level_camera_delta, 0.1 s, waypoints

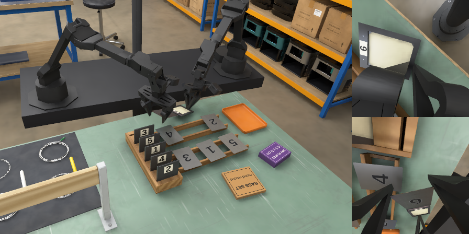R -17 712 920, 6 99 10, -80 -1 60, 63. L 116 770 1075, -22 93 -31, 56 38 74, 7. Camera 785, 5 61 79, 100 -8 0

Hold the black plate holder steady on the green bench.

R500500500499501500494 L499500499500500500493
